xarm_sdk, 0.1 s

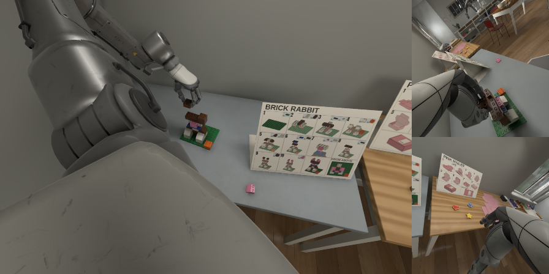R 589 -381 355, 0 0 -100, 100 -2 0, 104, tips 9 -10 133, 25 112 135, 7 113 135, -11 113 131. L 360 566 211, 0 0 -100, -52 86 0, 25, tips 15 -30 134, 26 -71 135, 6 -71 135, -11 -47 60. Base. Head 55 55. Camera 95 60 768, 33 47 -82, 82 -57 0
right.set_servo_cartesian([588.6, -380.8, 355.0, -179.9, 0.1, 88.9])
right.set_gripper_position(850)
right.move_thumb(8.7, -10.2, 133.0)
right.move_index(24.9, 112.3, 134.9)
right.move_middle(6.5, 112.7, 135.3)
right.move_ring(-11.4, 113.1, 131.3)
left.set_servo_cartesian([360.2, 566.3, 211.1, -179.8, -0.3, -148.8])
left.set_gripper_position(205)
left.move_thumb(15.2, -29.8, 133.5)
left.move_index(25.6, -71.0, 135.2)
left.move_middle(6.4, -71.0, 134.8)
left.move_ring(-10.7, -46.9, 60.4)
base.move(0.0, 0.0, 0.0)
head.move(54.9, 55.0)

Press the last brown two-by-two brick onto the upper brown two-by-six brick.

right.set_servo_cartesian([588.6, -380.7, 355.1, -179.9, 0.0, 88.9])
left.set_servo_cartesian([360.8, 566.5, 175.9, -180.0, 0.0, -148.7])
left.set_gripper_position(82)
left.move_thumb(19.2, -70.8, 114.5)
left.move_index(22.5, -48.1, 126.9)
left.move_middle(5.5, -49.3, 124.7)
left.move_ring(-10.7, -47.0, 60.4)
base.move(0.1, -0.1, 0.0)
